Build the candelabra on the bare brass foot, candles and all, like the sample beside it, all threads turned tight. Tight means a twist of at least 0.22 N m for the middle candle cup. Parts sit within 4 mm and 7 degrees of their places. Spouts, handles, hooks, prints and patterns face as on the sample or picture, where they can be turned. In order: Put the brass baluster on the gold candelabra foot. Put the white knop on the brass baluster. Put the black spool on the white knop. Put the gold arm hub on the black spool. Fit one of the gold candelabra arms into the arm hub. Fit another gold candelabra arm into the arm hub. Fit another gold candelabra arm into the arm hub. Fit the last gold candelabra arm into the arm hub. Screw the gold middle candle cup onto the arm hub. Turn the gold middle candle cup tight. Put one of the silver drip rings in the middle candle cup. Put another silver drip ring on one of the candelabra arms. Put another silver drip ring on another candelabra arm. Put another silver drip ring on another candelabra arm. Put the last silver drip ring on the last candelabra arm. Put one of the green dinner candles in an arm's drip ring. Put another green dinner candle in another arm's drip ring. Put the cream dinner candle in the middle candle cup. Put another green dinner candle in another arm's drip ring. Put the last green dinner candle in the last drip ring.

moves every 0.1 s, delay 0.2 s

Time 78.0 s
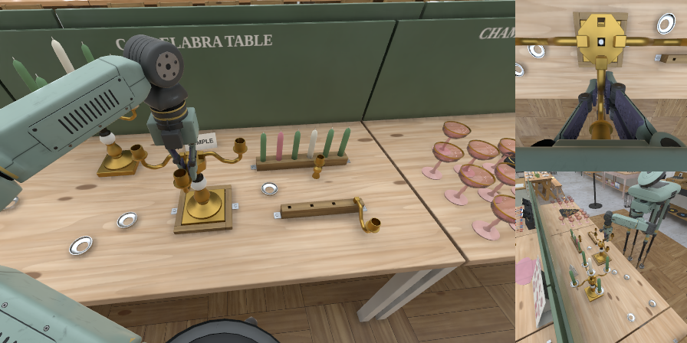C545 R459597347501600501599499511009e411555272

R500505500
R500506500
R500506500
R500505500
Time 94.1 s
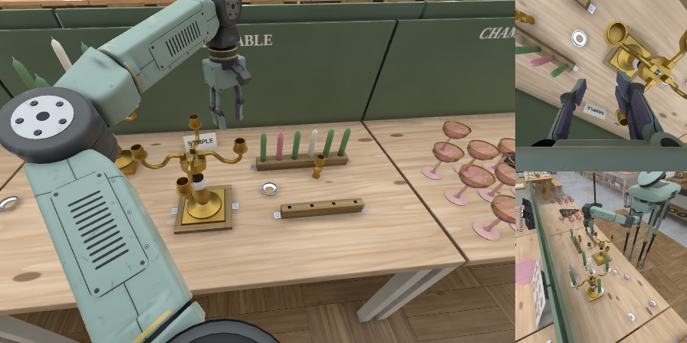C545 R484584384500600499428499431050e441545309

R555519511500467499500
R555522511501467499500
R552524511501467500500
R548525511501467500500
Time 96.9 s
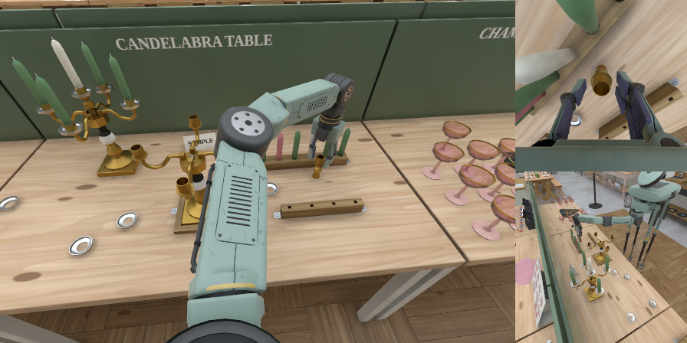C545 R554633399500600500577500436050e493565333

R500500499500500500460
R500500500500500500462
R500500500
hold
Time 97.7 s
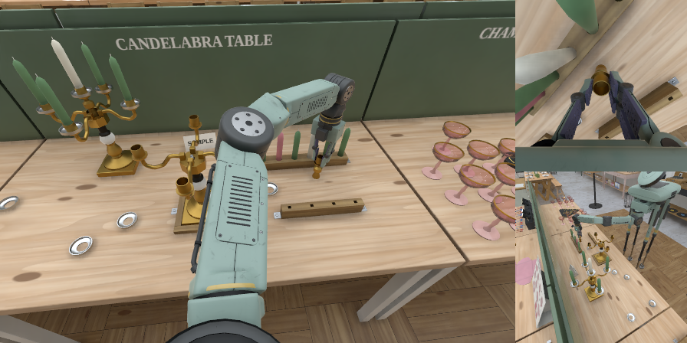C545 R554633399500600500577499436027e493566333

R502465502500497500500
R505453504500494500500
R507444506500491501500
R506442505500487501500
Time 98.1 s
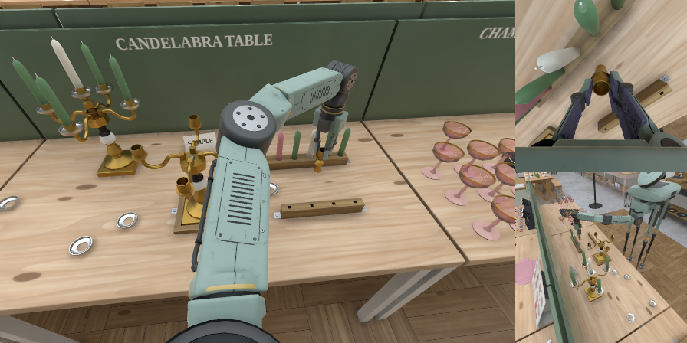C545 R554623400500600499579499438027e494562332

R501440500501484500500
R494444494501482500500
R485459486500481500500e482472491
R480477480499482500500
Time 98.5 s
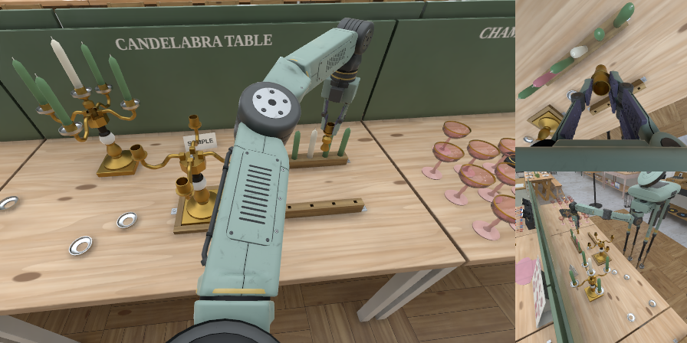C545 R556599401500600500589500454027e502553329

R481497482499487500500
R488508488499491500500
R495510495
hold
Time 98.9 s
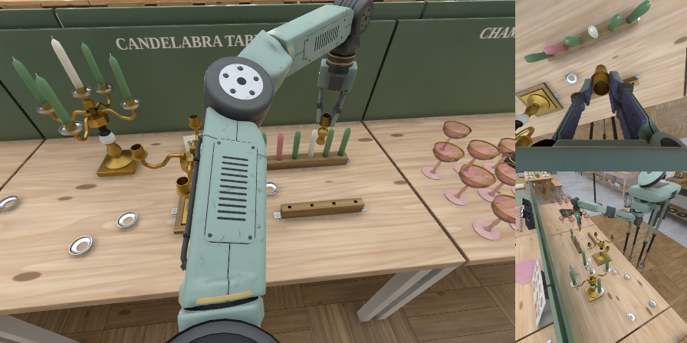C545 R549591394500600500597500475027e492543326

hold
R500500499
hold
hold
hold
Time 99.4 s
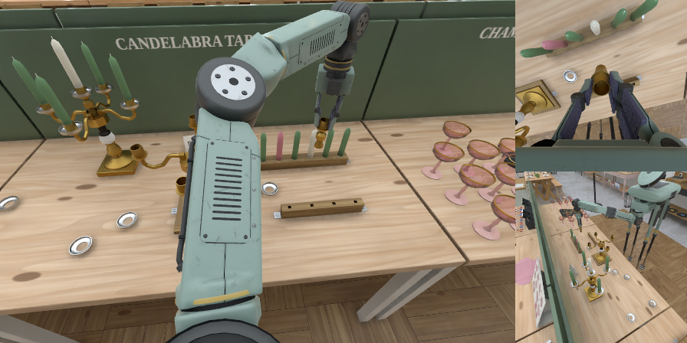C545 R548593393500600499597500478027e489543326

B501503500
B503509500
B505515500
B506521500
B508527500
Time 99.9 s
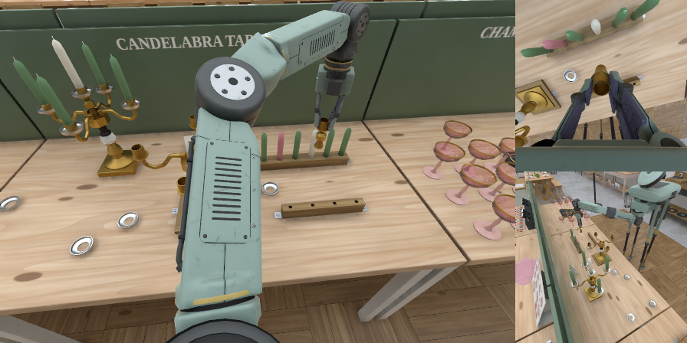C545 R548593393500600499597500478027e488543326

B509532500
B511537500
B511540500
B512541500
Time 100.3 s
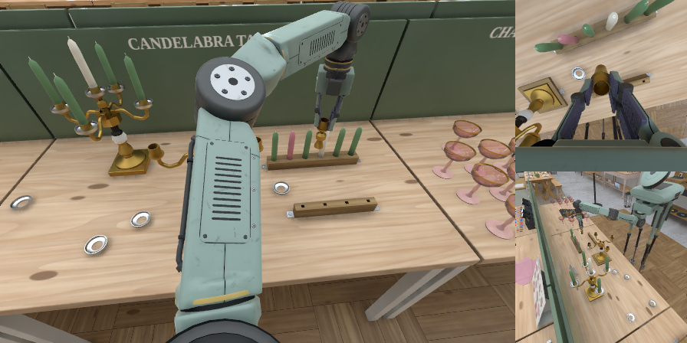C545 R548593393500600499597500478027e489543326

B512542500
B513543500
B513543500
B512540500
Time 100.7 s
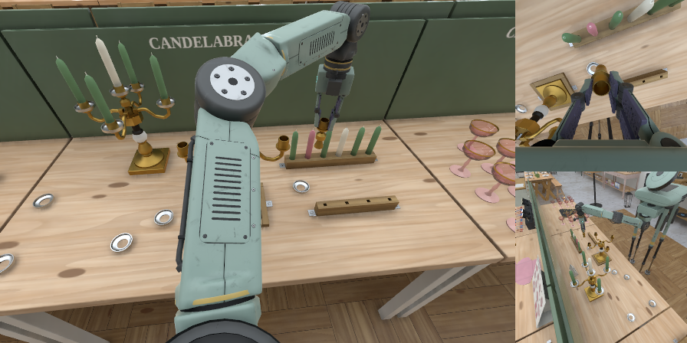C545 R548593393500600499597500478027e489543326

B511538500
B510535500
B509531500
B508526500
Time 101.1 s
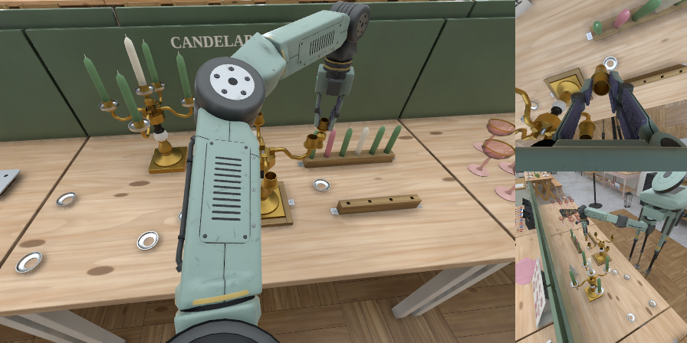C545 R548593393500600499597500478027e489543326

B506521500
B504514500
B502508500
hold
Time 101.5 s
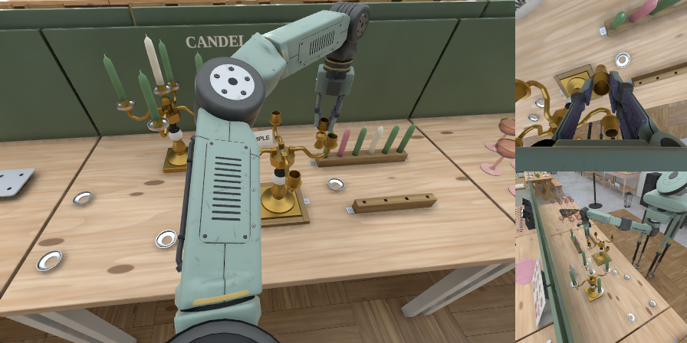C545 R548593393500600499597500478027e489543326

hold
hold
hold
hold
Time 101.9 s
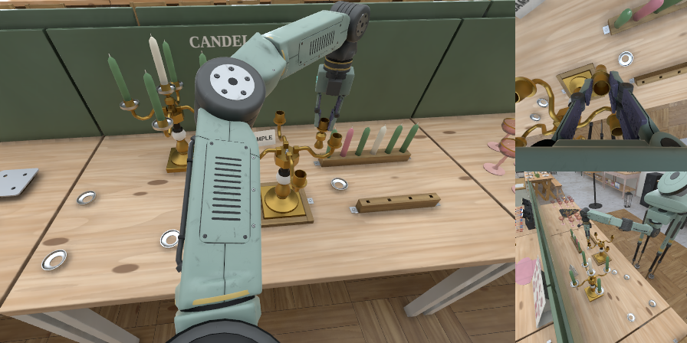C545 R548593393500600499597500478027e489543326

R499492499500494500500
R499485498500487500500
R497479497500478500500
R495477495500471500500e497493496
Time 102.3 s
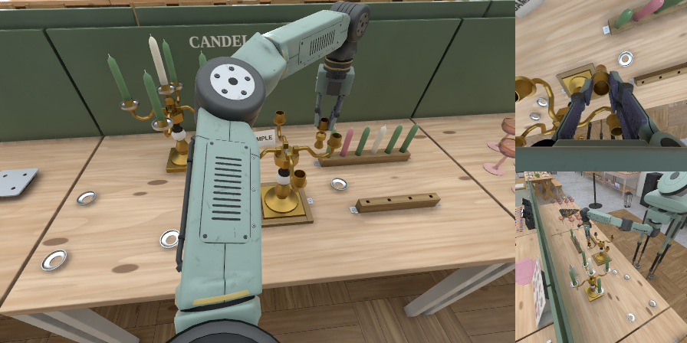C545 R548592393500600499598500480027e489543326

R493476493500468500500e493492496
R491476490500467500500e490492495
R488475487500466500500e486491494
R485476484500466500500e481492494
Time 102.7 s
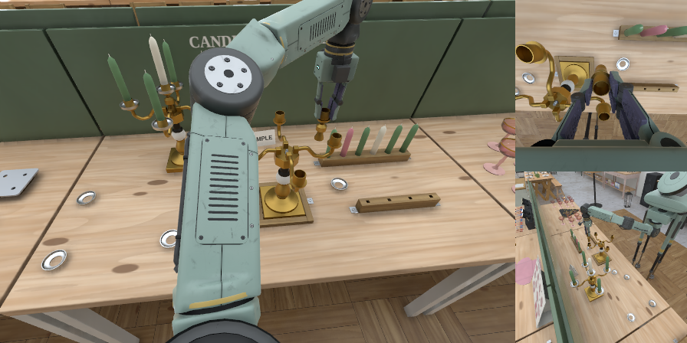C545 R546583391500600500598500519027e488539324

R482477481500466500500e476493493
R480480479499467500500e473496493
R479483478499467500500e472495491
R479487478499466500500e472498491
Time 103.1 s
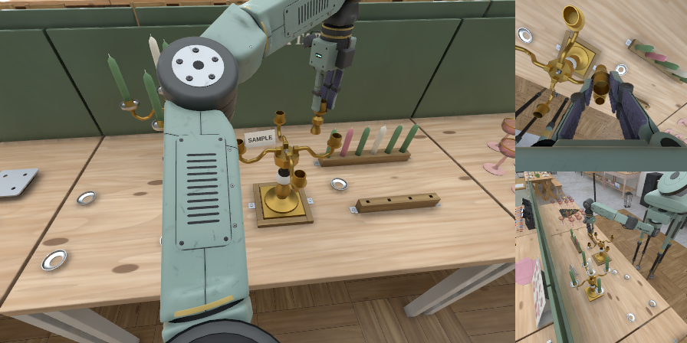C545 R540573385500600501578499563027e479536321

R479491478499466500500e472497489
R480495480499467500500e474500490
R481499482500466500500e475503492
R483504484499468500500
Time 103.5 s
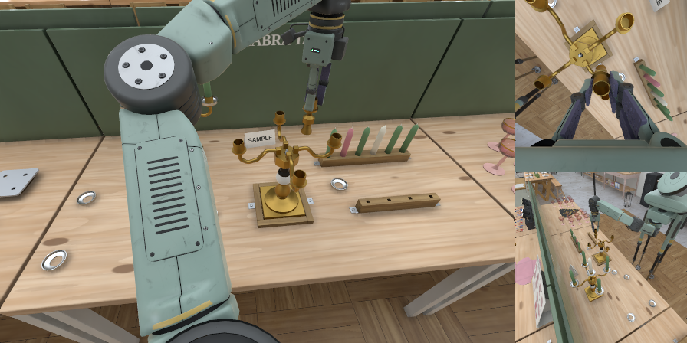C545 R531568376500600500540500592027e467534317

R487509488499476500500
R492512492499485500500
R497508496500492500500
R499503499
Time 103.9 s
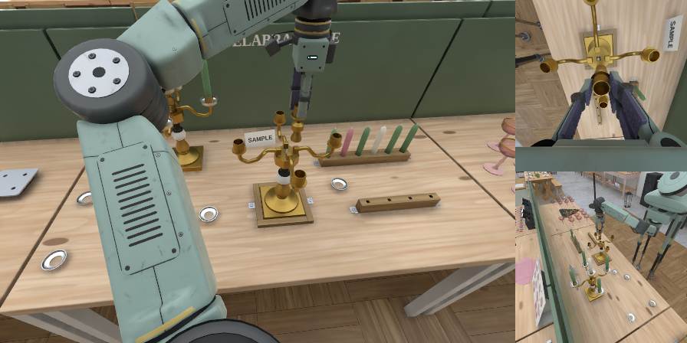C545 R524569369500600500498500600027e458534313

R500500500500500500500
hold
hold
R498500500
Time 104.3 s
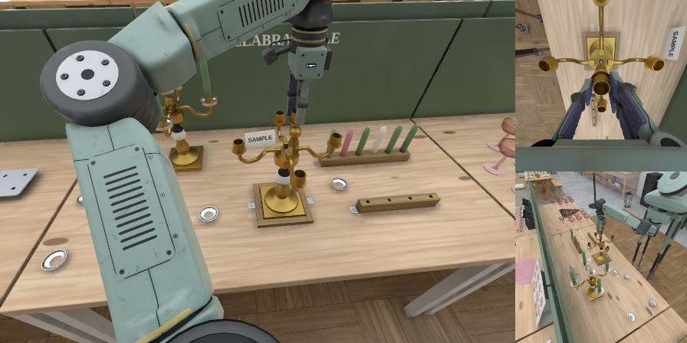C545 R523571368500600500491500600027e456534312

R496501500
R494501499
R494502499
R494502499
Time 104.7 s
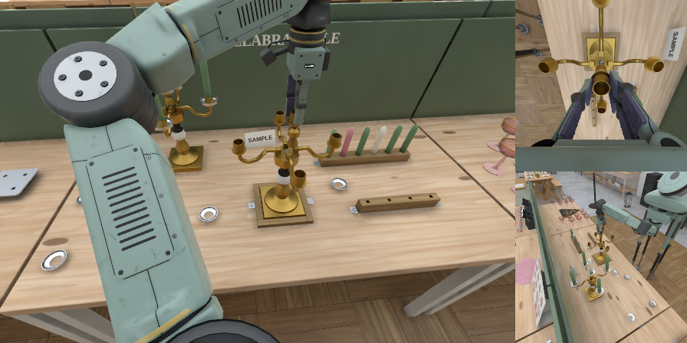C545 R522572368500600500491500600027e455535312

R495502500500500501500
R496503500
R497504499
R498505499
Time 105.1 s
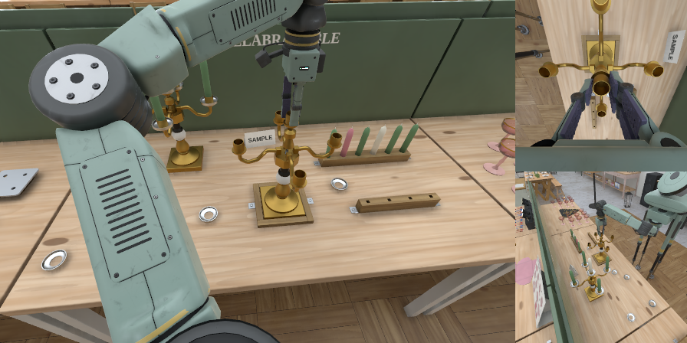C545 R520572368500600500491500600027e453535311

R499505500
R500506500
R501506500
R501505500
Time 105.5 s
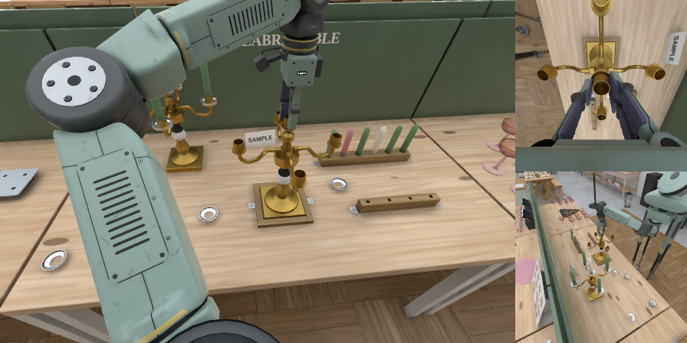C545 R519575368500600500491500600027e452536311

R500499500
hold
hold
hold
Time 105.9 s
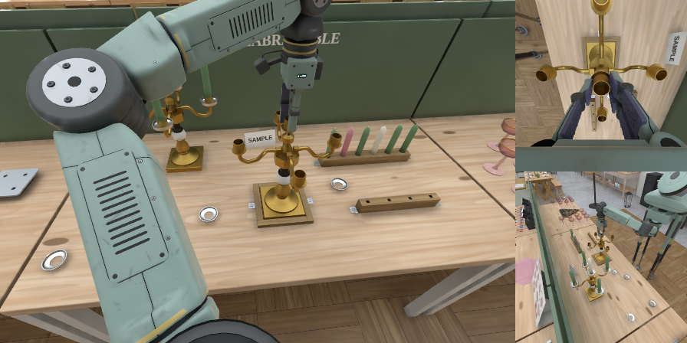C545 R519575367499600500491500600027e452536311

R501499500
hold
R501498500
R500493500
R501489500
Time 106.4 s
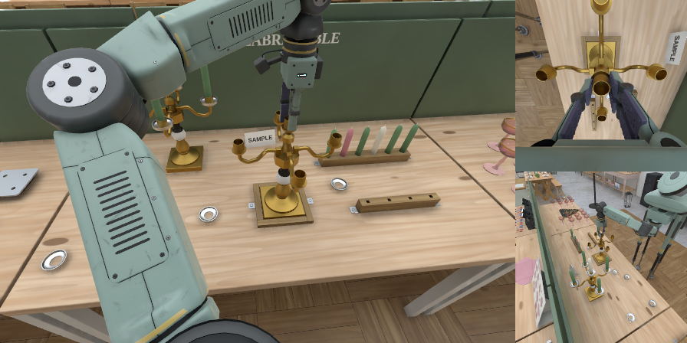C545 R519575368500600500491500600027e452536311

R504490500
R508493501
R511496501
R511498501
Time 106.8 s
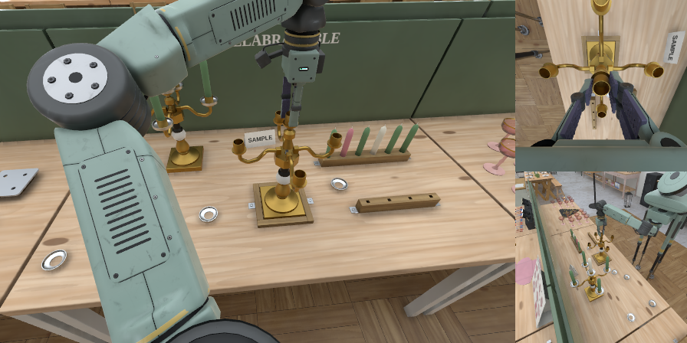C545 R520572368500600500491500600027e453535311

R507499501
hold
hold
hold
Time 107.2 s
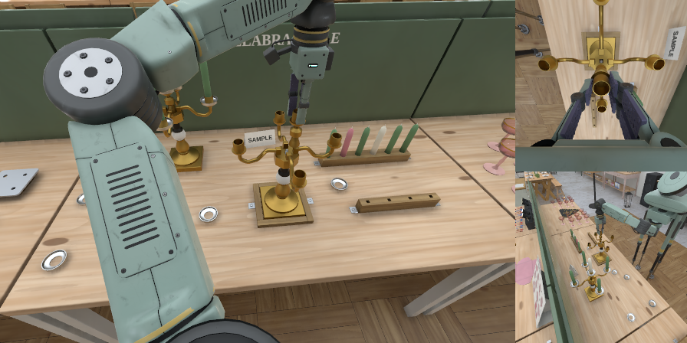C545 R524571368499600500491500600027e457534313

R499500499
R497501499
R495501500501500499500
R494501500
R494501499
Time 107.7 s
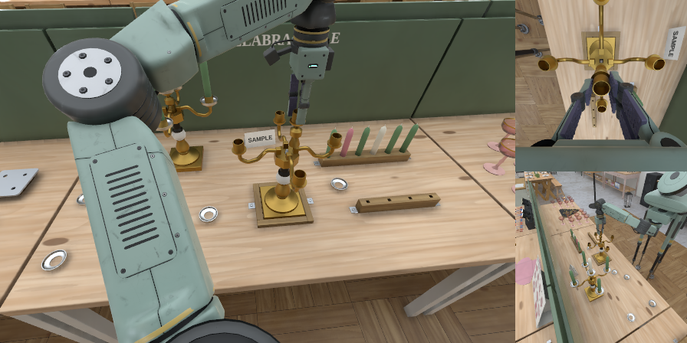C545 R523571368499600500491500600027e456534312

R495501499
R495501500
R495502500
R495503499
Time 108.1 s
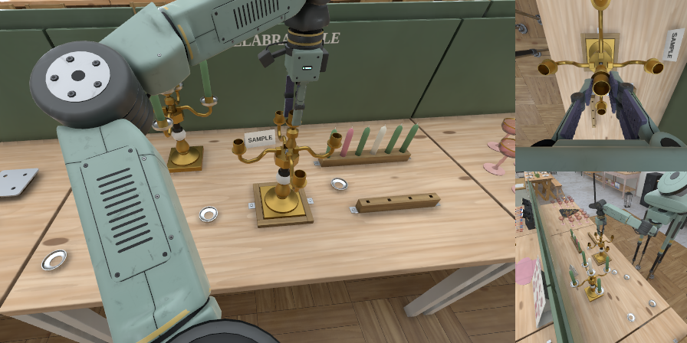C545 R521572368500600501491499600027e454534311

R497504499
R499504500
R500505500
R500505500
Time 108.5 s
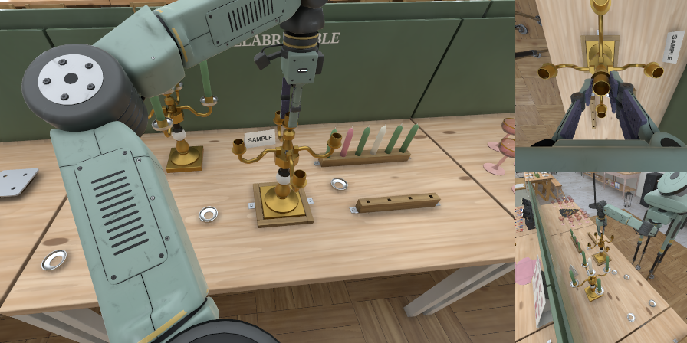C545 R519573367500600501491499600027e452535311

R500505500
R500505500
R500505500
R500504500
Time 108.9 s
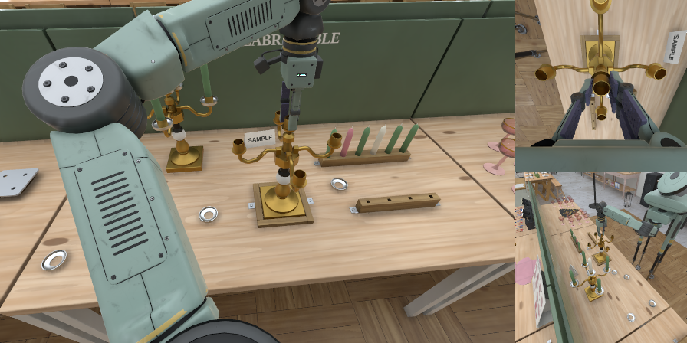C545 R519576368500600501491499600027e452536311

hold
hold
R500500500500514500500
R500500500500530500500
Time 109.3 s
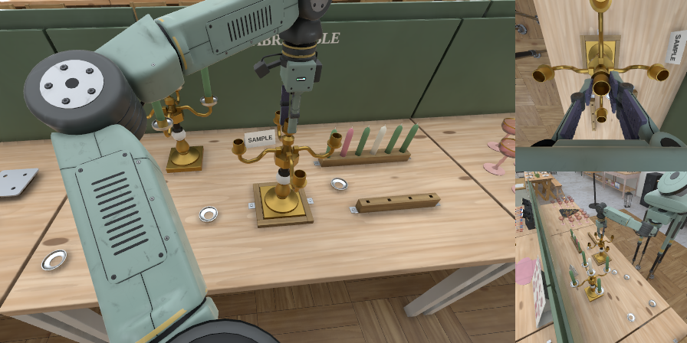C545 R519577368500600501491499600027e451536311

R500500500501544500500
R500500500501553500500e498518509
R500500500500557500500
R500500500500559500500
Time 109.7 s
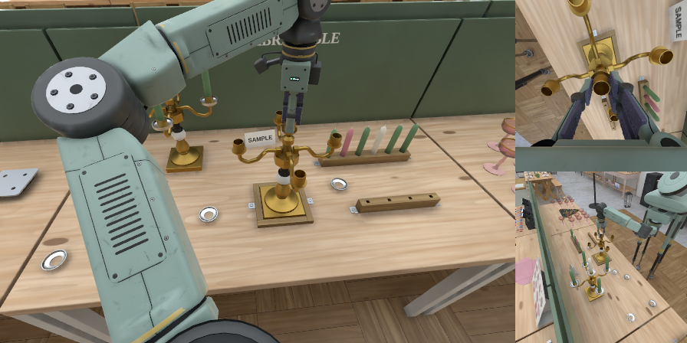C545 R519577368501600501528499596027e451539313

R500500500500559500500
R500500501500559500500e500508504
R500500501500559500500e501502502
R501500501500559500500
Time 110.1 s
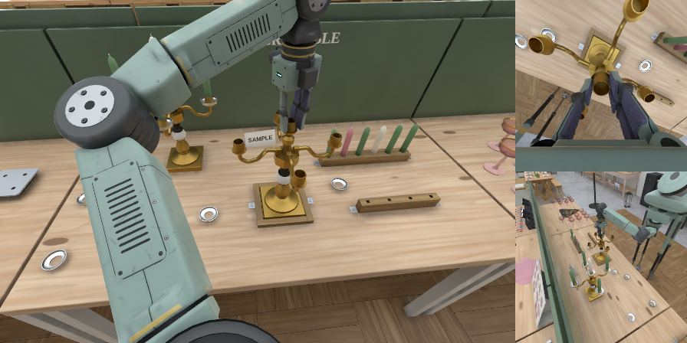C545 R519577367501600500590499544027e451546316

R501500501500559500500e501499500
R501500501500559500500
R501500501500560500500e501499500
R501500501500559500500e501497499
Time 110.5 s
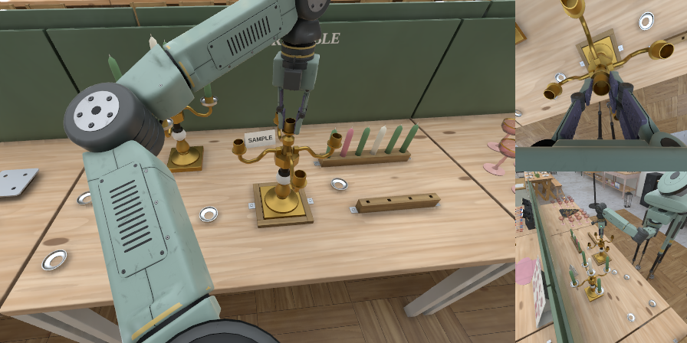C545 R519577367500600499593499463027e451548317

R502500500500560500500
R502500500500558500500e500498499
R502500500500560500500
R502500500500559499500e500501500
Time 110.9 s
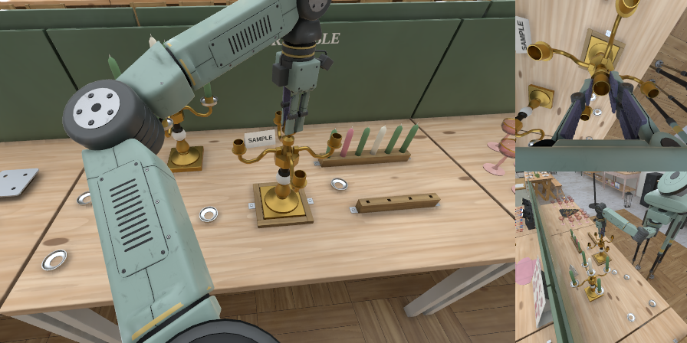C545 R519578368499600499534499406027e452547317

R502500500500560499500e499498498
R502500499500559500500
R502500499500559500500e500498499
R502500499500556500500e499498499
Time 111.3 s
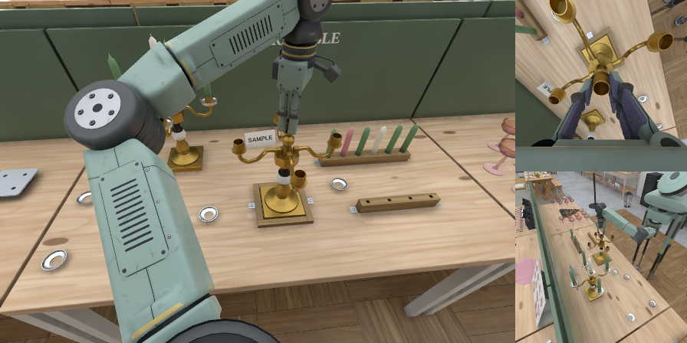C545 R519577368499600500451499413027e452547317

R501500499500544500500
R501500499499529500500
R501500499499522500500
R501500499500520500500e500498499
